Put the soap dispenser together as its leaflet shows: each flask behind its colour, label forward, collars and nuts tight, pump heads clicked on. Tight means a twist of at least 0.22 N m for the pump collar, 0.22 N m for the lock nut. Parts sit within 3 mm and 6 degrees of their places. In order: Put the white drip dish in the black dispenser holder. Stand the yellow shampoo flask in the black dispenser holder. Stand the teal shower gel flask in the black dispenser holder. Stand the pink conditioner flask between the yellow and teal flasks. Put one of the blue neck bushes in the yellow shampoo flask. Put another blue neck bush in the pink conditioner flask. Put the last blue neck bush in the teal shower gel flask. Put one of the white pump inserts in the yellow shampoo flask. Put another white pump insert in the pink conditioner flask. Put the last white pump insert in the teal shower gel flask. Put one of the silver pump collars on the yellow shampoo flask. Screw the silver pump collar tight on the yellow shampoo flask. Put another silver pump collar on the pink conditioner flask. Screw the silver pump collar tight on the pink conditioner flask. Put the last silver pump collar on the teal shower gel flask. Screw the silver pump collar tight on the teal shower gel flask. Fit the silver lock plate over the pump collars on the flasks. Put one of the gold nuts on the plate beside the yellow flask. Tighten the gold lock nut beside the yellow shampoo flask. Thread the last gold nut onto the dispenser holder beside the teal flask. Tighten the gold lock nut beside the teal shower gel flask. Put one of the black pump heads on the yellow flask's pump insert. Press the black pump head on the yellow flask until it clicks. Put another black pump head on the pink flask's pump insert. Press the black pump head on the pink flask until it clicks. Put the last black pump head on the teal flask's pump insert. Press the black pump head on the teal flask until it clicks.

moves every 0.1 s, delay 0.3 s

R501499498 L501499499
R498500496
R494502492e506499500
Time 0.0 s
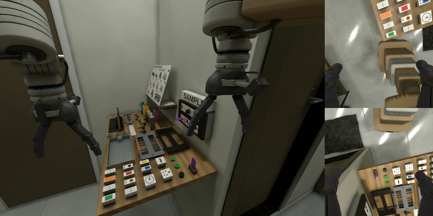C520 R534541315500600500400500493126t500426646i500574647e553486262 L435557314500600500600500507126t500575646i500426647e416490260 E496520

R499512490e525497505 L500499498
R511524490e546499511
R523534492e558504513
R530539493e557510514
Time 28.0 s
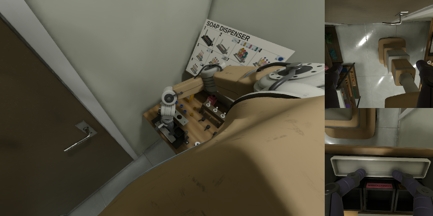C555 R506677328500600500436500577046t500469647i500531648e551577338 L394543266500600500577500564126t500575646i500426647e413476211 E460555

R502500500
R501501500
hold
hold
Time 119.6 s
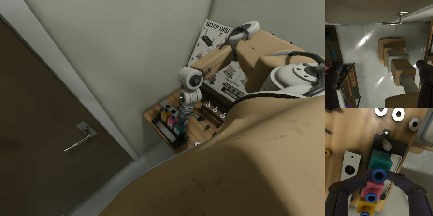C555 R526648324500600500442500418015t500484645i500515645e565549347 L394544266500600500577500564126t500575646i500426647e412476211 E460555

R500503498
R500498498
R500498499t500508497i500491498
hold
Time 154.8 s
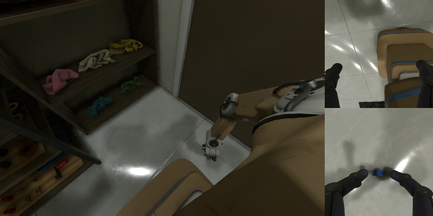C555 R579713300527595515549499413037t500473646i500527646e571594312 L423552231512598486577500564126t500575646i500426647e401483187 E460555

R500507499
R500506500
R500504500
hold
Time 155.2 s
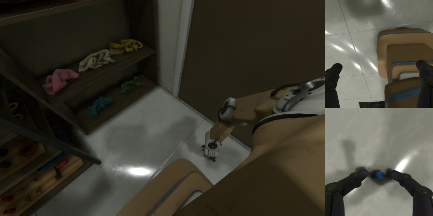C555 R579717300527595515549499413037t500473646i500527646e569596309 L423552231512598486577500564126t500575646i500426647e401483187 E460555

hold
R499499499500502500500
R499498499500503500500
R500498500
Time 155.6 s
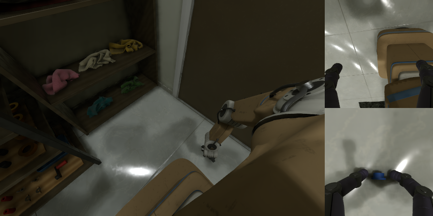C555 R579718300527595515549500413037t500473646i500527646e569597308 L423552231512598486577500564126t500575646i500426647e401483187 E460555

hold
hold
hold
hold
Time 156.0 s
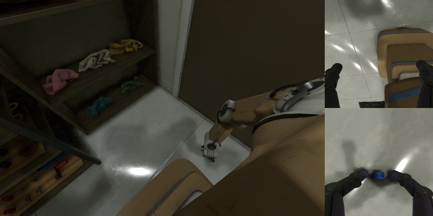C555 R579718300528595514546500411037t500473646i500527646e569597308 L423552231512598486577500564126t500575646i500426647e401483187 E460555

hold
R500499501
hold
hold
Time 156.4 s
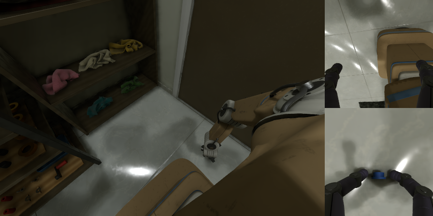C555 R579718300528595514546500411037t500473646i500527646e569597308 L423552231512598486577500564126t500575646i500426647e401483187 E460555

hold
Rt500505500i500496500
hold
Rt500505500i500496500
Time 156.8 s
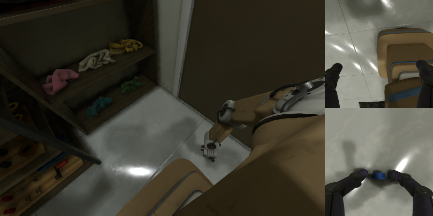C555 R579718300528595514546500411037t500473646i500527646e569597308 L423552231512598486577500564126t500575646i500426647e401483187 E460555

Rt500505500i500496500
Rt500505500i500496500
Rt500505500i500496500
Rt500505500i500496500
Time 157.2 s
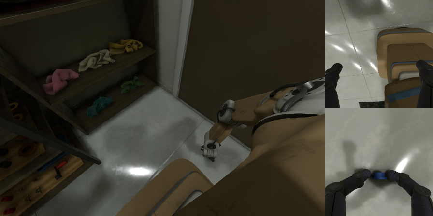C555 R579718300528595514546500411028t500478646i500523646e569597308 L423552231512598486577500564126t500575646i500426647e401483187 E460555

Rt500505500i500496500
Rt500505500i500496500
Rt500502499i500497499
R500499500t500505498i500491497
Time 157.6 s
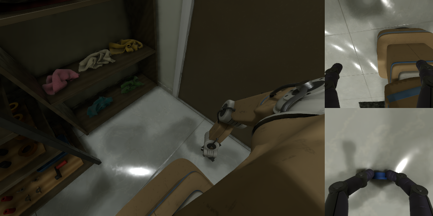C555 R579718300528595514546500411018t500484646i500519646e569597308 L423552231512598486577500564126t500575646i500426647e401483187 E460555

Rt500509496i500485494
Rt500508497i500487495
Rt500505498i500493498
R500496500t500503498i500495498
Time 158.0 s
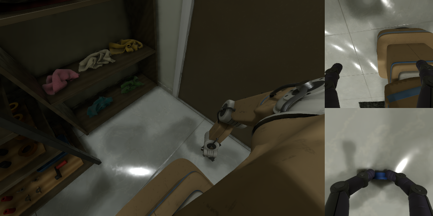C555 R579718300528595514546500411016t500486646i500518646e569597308 L423552231512598486577500564126t500575646i500426647e401483187 E460555

R500492500
R500489500
R500487501
R500487500
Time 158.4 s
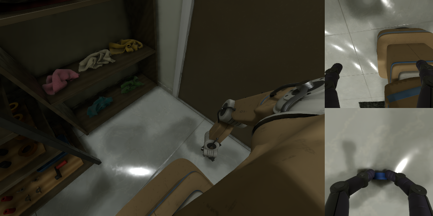C555 R579717300528595514546500411015t500485646i500517646e569597308 L423552231512598486577500564126t500575646i500426647e401483187 E460555

R501487500
R500490500
hold
R500498500
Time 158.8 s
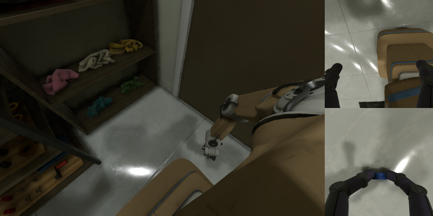C555 R579712300528595514546500411015t500485645i500517646e571593312 L423552231512598486577500564126t500575646i500426647e401483187 E460555

hold
hold
R500498500 L500498499
R499495500e499496499 L500495499e501496501
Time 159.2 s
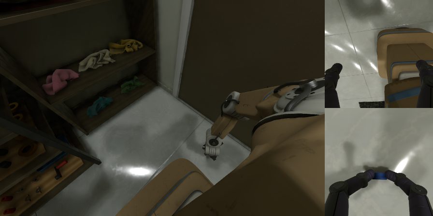C555 R579710300528595514546500411015t500485645i500517646e572592314 L423552231512598486577500564126t500575646i500426647e401483187 E460555

R499492501e501492498 L501491499e502492501
R499488501e503489496 L501488499e502489501
R500485501501500501500e504486496 L500485499e503486501
R500481501e504482496 L500481499e504481500
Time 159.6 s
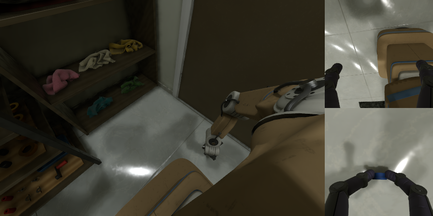C555 R578710301528595514546500411015t500485645i500517646e572592314 L423552231512598486577500564126t500575646i500426647e401483187 E460555

R500478500e504480496 L501479499e505479500
R499474501e505477497 L501475499e506477500
R500472500e506475498 L500472499e507476500
R500475499e504477497 L500475499e506477500
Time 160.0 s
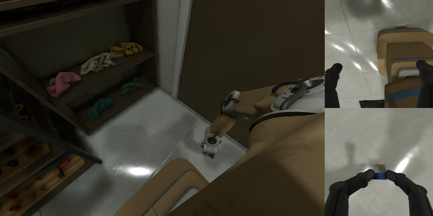C555 R576710303527595515546501411015t500485645i500517646e572593315 L421552234512598486577500564126t500575646i500426647e401484189 E460555

R500476500e503478497 L501476499501500501500e506477500
R500478500e502479496 L501478499e505478500
R500478500e501479496 L500478499e504479501
R500478500e501479496 L500479499e504479502
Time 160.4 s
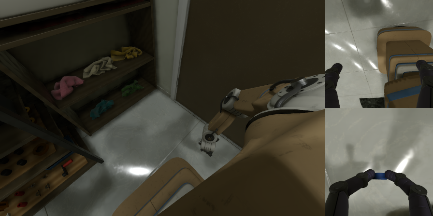C555 R573710307527595515546501411015t500485645i500517646e572592317 L419551236512598486577500564126t500575646i500426647e402483191 E460555

R500477499e502479496 L500478499e505478501
R500478500e501480496 L500479499500500500500e504479502
R500478500e501480497 L500478499e504479502
R501479499e501480496 L500479499e504480501
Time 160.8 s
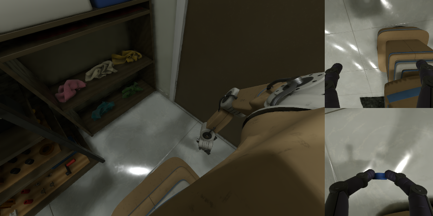C555 R571710309527595515546501411015t500485645i500517646e571593318 L417552239511599487577500564126t500575646i500426647e401483193 E460555

R500479499e500481496 L501480498e503480501
R500477500e501479497 L500478499e504479501
R500478499e501480497 L500478499e504479502
R500479499e500480496 L500479499e503480502
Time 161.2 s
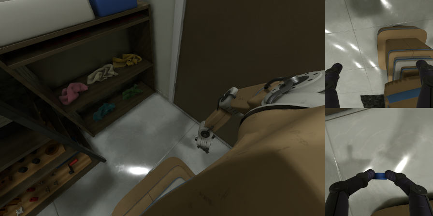C555 R570710311527595515546501411015t500485645i500517646e570593319 L415552241511598487577500564126t500575646i500426647e401483195 E460555

R500478500e501480497 L500479499e504479502
R500477500e501479497 L500478499e504479502
R501479499e500480496 L501479499e503480502
R500478499e500480497 L500479499e503480502
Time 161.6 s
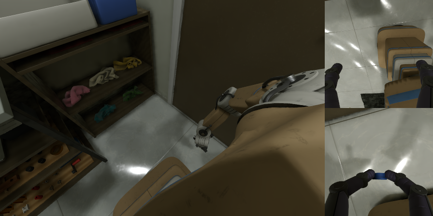C555 R568711313527595515546501411015t500485645i500517646e569593319 L413552243511598487577500564126t500575646i500426647e401483197 E460555

R500478500e500480497 L500479499e503480502
R501478500e501479497 L500478499e503479502
R501478499e501480497 L500478498e504479502
R500478499e500480497 L501479498e503479502
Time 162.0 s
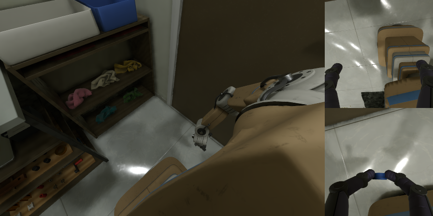C555 R566711315527595515546501411015t500485645i500517646e568593320 L411553245511598487577500564126t500575646i500426647e401483199 E460555

R500479499e500481496 L501480499e502480502
R501478499e501480497 L500479499e504480503
R501478499e501480498 L500478499500500500500e504480502
R500478499e501480498 L500479499e503480502
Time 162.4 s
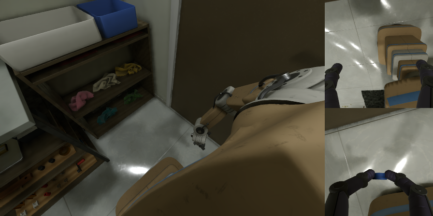C555 R565711317527595515546501411015t500485645i500517646e567594320 L410553247511598487577500564126t500575646i500426647e401483201 E460555

R500478499e500480497 L500479499e503480502
R501478499e500480497 L500479499e502480502
R500477499e501480497 L500478499e503479502
R500479499500500499500e500481496 L500479498e502480502
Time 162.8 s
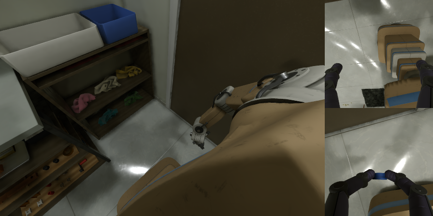C555 R564711318527595515546501411015t500485645i500517646e567593321 L408553249511598486577500564126t500575646i500426647e401482203 E460555

R501480500e500482496 L500481498500500499500e501481502
R501482499e499483495 L500483499e500482502
R500485499e497485494 L500486499500500500500e499484503
R500490499e498490496 L501490499e499489502
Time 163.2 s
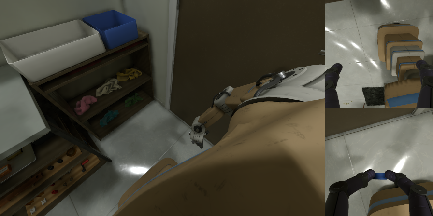C555 R563712319527595515546501411015t500485645i500517646e566594321 L407554250511598486577500564126t500575646i500426647e401483204 E460555

R500493499e501494498 L501494499e500494502
hold
L500498498
L500498498
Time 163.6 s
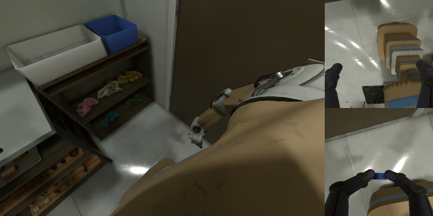C555 R562714320528595515546500411015t500485645i500517646e565595319 L407556251512598486577500564126t500575646i500426647e400483205 E460555

hold
hold
hold
R500496500 L500496499
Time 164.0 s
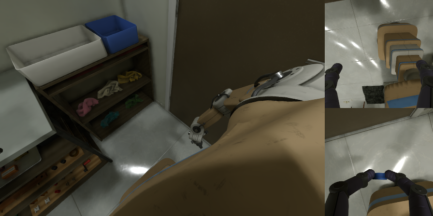C555 R562713320528595515546500411015t500485645i500517646e565595319 L407556251512598486577500564126t500575646i500426647e400483205 E460555

R500492500e501494500 L500493499e501495502
R500489500e501490498 L501489498e500490502
R500486499e500487497 L501486498e501486502
R500482499e500484498 L500482498e502483502
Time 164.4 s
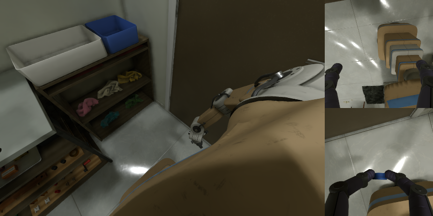C555 R562713320528595515546501411015t500485645i500517646e565595319 L406555251512598486577500564126t500575646i500426647e400483205 E460555

R500478500e501480499 L500479499e502480502
R500475500e503477500 L500476499e503478502
R500473499e504476501 L500473498e505477502
R500475499e503478501 L500475498e505478502
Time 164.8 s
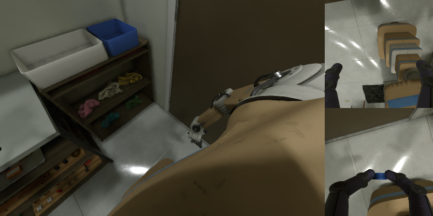C555 R561713321528595515546501411015t500485645i500517646e565596319 L406555251512598486577500564126t500575646i500426647e400484206 E460555

R500477499e501479500 L501477499e503479502
R501479500e500480499 L501479499e502480502
R500479500e500480499 L500479498e502480502
R500479500e500480499 L500480498e501481502
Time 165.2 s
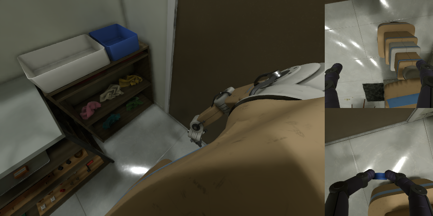C555 R561711322528595515546500411015t500485645i500517646e566595320 L405553252512598486577500564126t500575646i500426647e401483207 E460555

R500479499e500481499 L500480499e501481502
R500478499e500480499 L500480499e501480502
R500478499e500479499 L500479498e501480502
R500479499e500480499 L500479498e501481502
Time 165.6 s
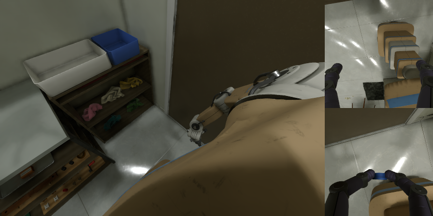C555 R560712322528595515546501411015t500485645i500517646e566595320 L405554253512598486577500564126t500575646i500426647e401483207 E460555

R500479499e500480499 L500479499e501480502
R501480499e499481499 L500481498e500481502
R500479499e499481499 L500480498e500481502
R500478499e500480500 L501478498e502480502
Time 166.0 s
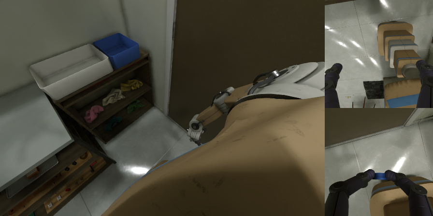C555 R560711323528595515546501411015t500485645i500517646e566595320 L404554253512598486577500564126t500575646i500426647e401483208 E460555

R500478499e500479500 L501478499e502479502
R500479500e499480499 L500480499e501480502
R500478499e500479499 L500478498e501480502
R500478499e500479499 L500478498e501480502
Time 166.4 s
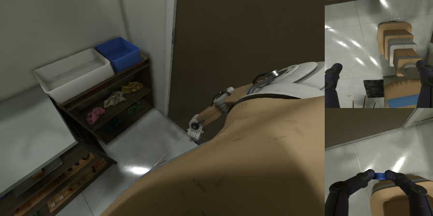C555 R560712323528595515546501411015t500485645i500517646e566594320 L404554254512598486577500564126t500575646i500426647e401482208 E460555

R500479499t500503500i500493498e499480499 L500480498e500481502
R500478499e500480500 L500479498e501480502
R500479499e500480500 L500479498e501481502
R500480499e499481499 L501480498e500481502
